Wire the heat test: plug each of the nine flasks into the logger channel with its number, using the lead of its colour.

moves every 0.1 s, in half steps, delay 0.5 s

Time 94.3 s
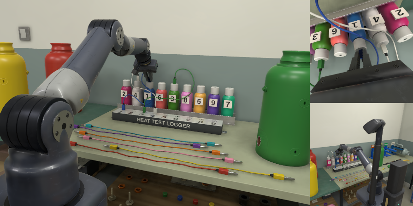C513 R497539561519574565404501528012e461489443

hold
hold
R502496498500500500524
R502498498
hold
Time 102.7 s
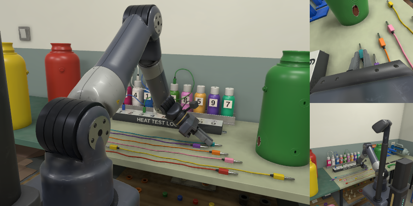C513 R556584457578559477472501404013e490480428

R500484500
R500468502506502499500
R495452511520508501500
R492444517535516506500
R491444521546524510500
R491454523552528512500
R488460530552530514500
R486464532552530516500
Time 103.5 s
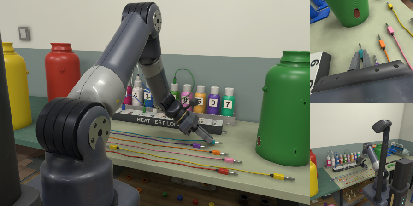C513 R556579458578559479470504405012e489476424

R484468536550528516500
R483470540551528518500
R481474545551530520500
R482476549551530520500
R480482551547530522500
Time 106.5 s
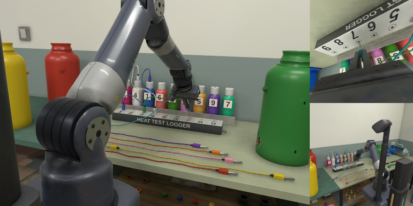C513 R543563508529581552413500549012e491470417

R500516498
R500516498
hold
R500502498
hold
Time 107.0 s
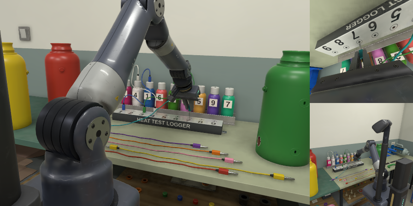C513 R543564508530581551413501549012e491470418

hold
R500510496
R500522496
R500526496498500500500
R500528498496500502500
R500526496
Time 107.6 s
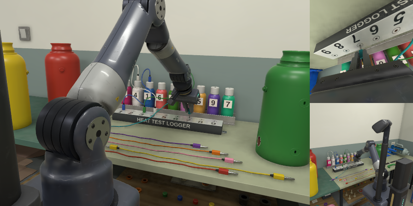C513 R543567508530581551413501549012e492471419

R500530496494500503500
R500534496
R500534496
R500534496
R500534496
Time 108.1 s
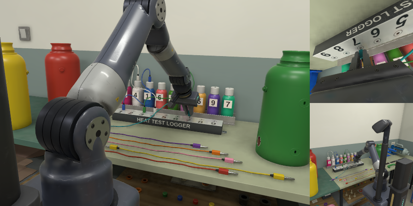C513 R543570508530580552413501549012e492473420

hold
hold
hold
R500518496
R500508496496500502500
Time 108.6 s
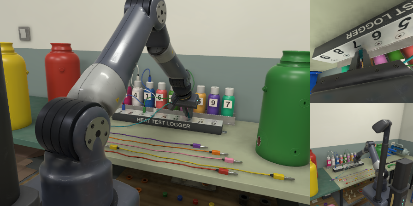C513 R543572508530580552413501549012e493474421

R500500496498500500500
R500494496500502500500
hold
R500494498500500500500
hold
hold
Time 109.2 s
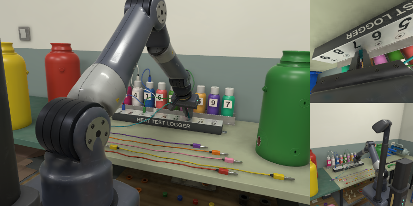C513 R543572508530580552413500549012e493474421

R500496498500500500524
R500498498
R500500496
R500500496
R495490491
R488478481
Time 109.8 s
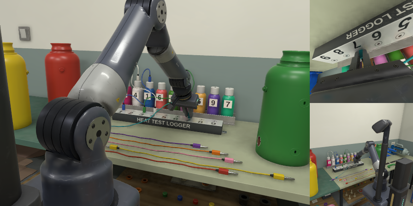C513 R543572508530580552413500550013e492474420

R474468469501504506500
R461464463500510514500
R443468467499520526500
R429476477499528536500
R413482483497530543500
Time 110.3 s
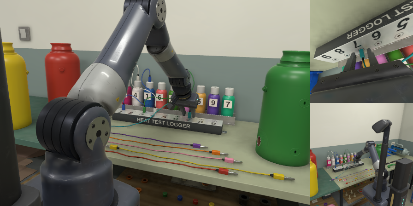C513 R542571507530580552413500550036e492473420

R400486486495528543500
R390490490491524543500
R386494494489522542500
R385498496489520540500
R381500497487518538500
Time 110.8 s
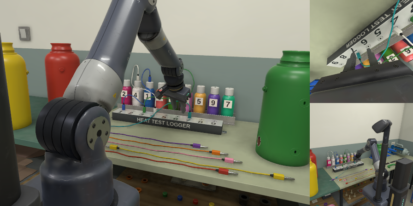C513 R525563499518587547427479566036e484463411

R381504499483516538500
R381506501480514537500
R381510503478514535500
R383514502476514535500
R384520504474514535500
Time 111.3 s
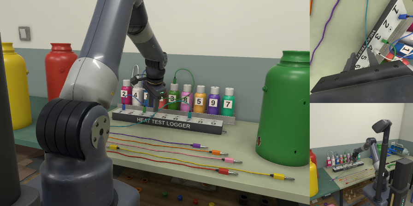C513 R497562498494592538452464580036e478460410

R386522504472512534500
R394524503470512532500
R404526504468514530500
R418528502471512524500
R434528502476508519500
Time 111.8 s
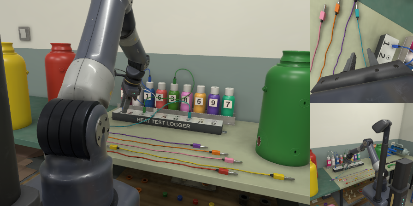C513 R465565499468592522476470592036e471463416

R446528501483504512500
R460526499491498507500
R475518495
R488510498498498502500
R494504497
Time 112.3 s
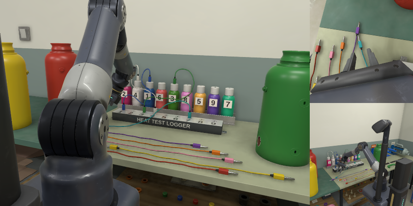C513 R439572500446584502492492599036e465474429

hold
R502498498
hold
hold
hold
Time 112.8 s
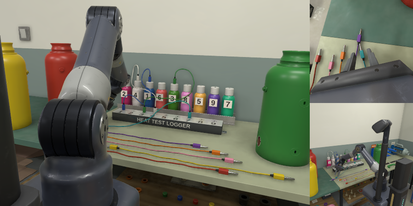C513 R430577500442581495491499600036e462481435

R503508496500500500487
R503520494
R503526494
R501526496
R500518498
R500510498
hold
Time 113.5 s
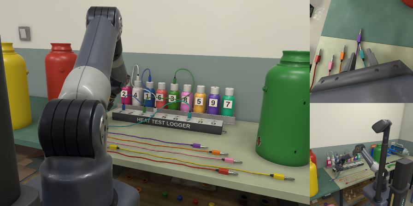C513 R430578500442581495491499600031e462481435

hold
R502498498500498500477
hold
hold
hold
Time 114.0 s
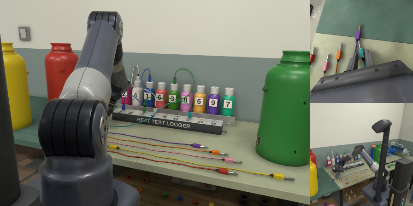C513 R431584500442581495491499600023e462484437

hold
hold
hold
hold
R500488498
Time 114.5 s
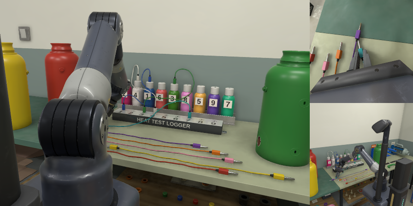C513 R431585499442581495490500600012e462484437

R502478498
R512458499504502500500
R526440501510504497500
R544424499516504496500
R560420497517504494500
R576418495521502489500
R588424493523502487500
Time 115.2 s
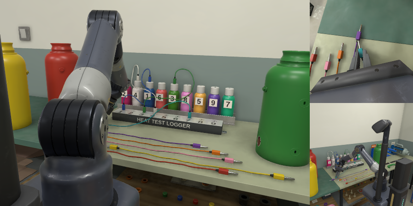C513 R431582499442581495491499600012e462483437

R599430490524502485500
R608436491524504483500
R614442490522504481500
R616450492520504479500
R620456491519506477500
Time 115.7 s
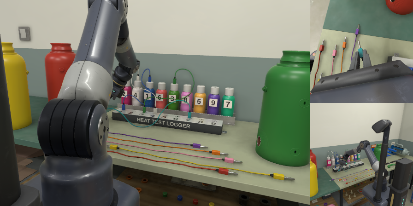C513 R449559499449585513493481598012e468466421

R620460493517506478500
R624462495517506478500
R623466497515504476500
R627470496515504474500
R627472498513504474500
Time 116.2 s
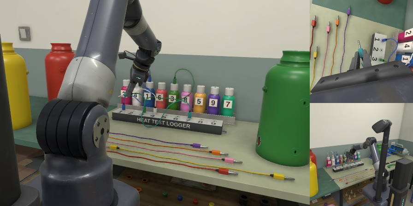C513 R476546497463588530492465593012e474458408

R627476502513502472500
R628478506510502470500
R626480508508500469500
R627482512508496467500
R625484517508494465500
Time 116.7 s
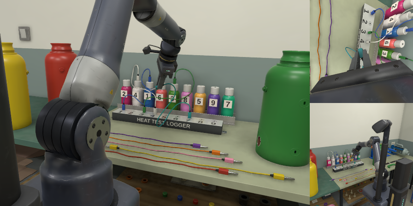C513 R510537495484588544487454588012e480456401

R626486521507492463500
R621488529505490461500
R616492538503486457500
R604494545500482454500
R593494553498480450500
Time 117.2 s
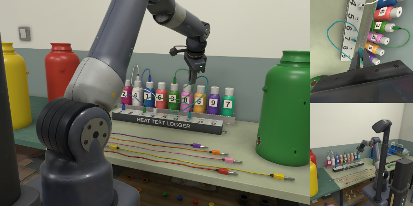C513 R545531498508585552472452583012e490459402

R578496557496478450500
R560498559496476452500
R541500557495476456500
R529500553495480462500
R520500546499486472500
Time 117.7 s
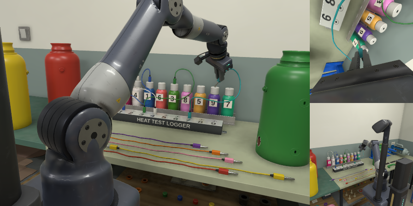C513 R576528508533576556445467577012e501470411

R517502536502492482500
R511500527503496492500
R506500515503498496500
hold
R500498500
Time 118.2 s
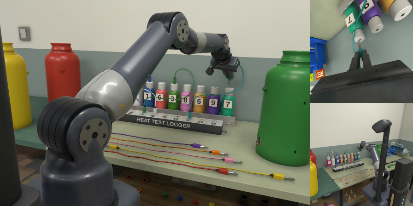C513 R590528522549563561424497565012e508485421

hold
hold
hold
hold
hold
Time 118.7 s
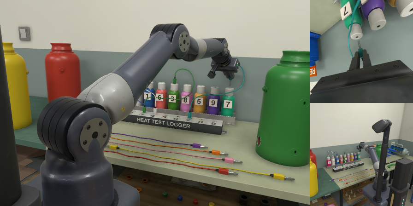C513 R593529528551558563422501562012e510492425

R497504494500502502500
R497510492
R499510494
R500512498
R500516498
R498516498
R498508498
hold
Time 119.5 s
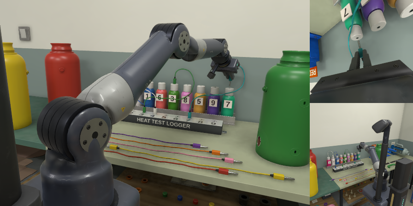C513 R593530527551558563422500563012e510492425

hold
hold
hold
hold
hold
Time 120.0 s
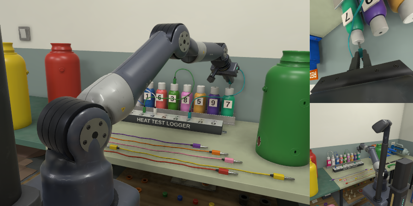C513 R593534527551558563422500563012e510492425

hold
R498510498
R498522498500500502500
R498528498
R498526498497500504500
R498526498
R496532499
R496534499
R496532499
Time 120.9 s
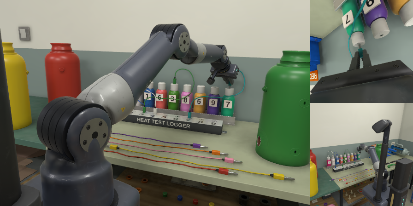C513 R593536527551558563422500563012e510492425

R496534499495500505500
R498540498493500507500
hold
hold
hold
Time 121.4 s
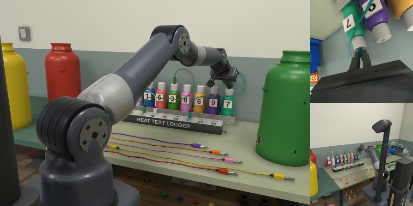C513 R593539527552558563423500563012e510493425

R496524499495498507500
R496510499499498504500
R498502498
R498496498500500502500
R498494498
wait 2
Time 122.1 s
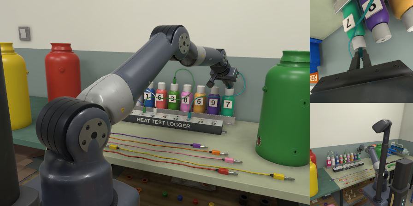C513 R593539527552558563423500563012e510493425

R496496499500500500524
R496498499
R498500498
R500500496
R495490491
R486478482
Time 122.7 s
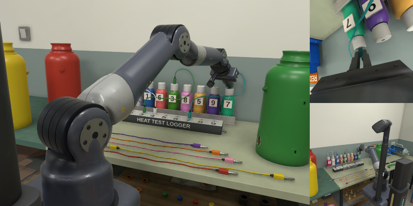C513 R593539527551558563422500563012e510493425

R473468463489496495500
R463464448478490489500
R460470440466484482500
R460482438457480477500
R460492436453480476500
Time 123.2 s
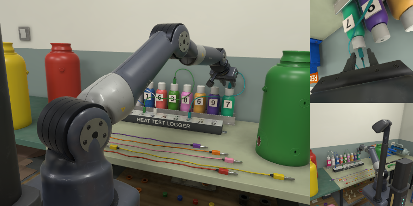C513 R592538526551558563422500563036e509491425

R459498433451480478500
R457504431449478480500
R457508429449478480500
R455512427449478482500
R454516425448478484500
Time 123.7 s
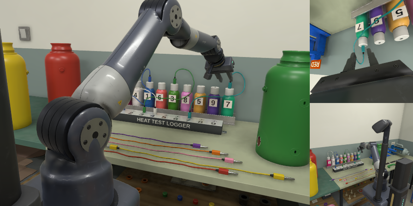C513 R583531513553565554418524552036e501475417

R455522427448478484500
R457526429448478484500
R457530433450478488500
R457534433448476488500
R460538438448476490500
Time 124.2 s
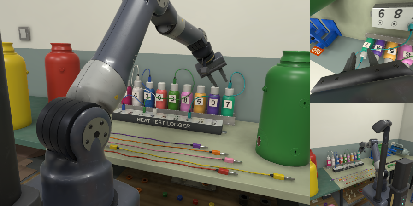C513 R571533495558575532419557515036e492464410

R462542440448476490500
R465544444448476490500
R466546450449476492500
R468550454449474492500
R470552457449474492500
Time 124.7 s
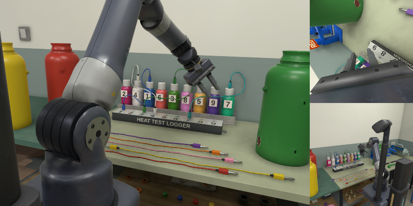C513 R559540476564576509429563468036e484459406

R475554461451476494500
R477556465455478496500
R480558468459482497500
R480558472466486500500
R485554478476492503500
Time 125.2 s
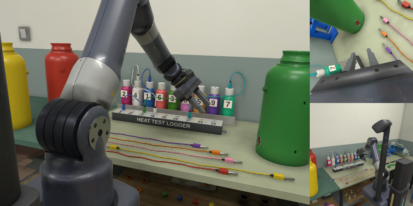C513 R550553462571570489447542426036e481460409

R488546481484496504500
R493532489492500503500
R497518494496500500500
R500508496
hold
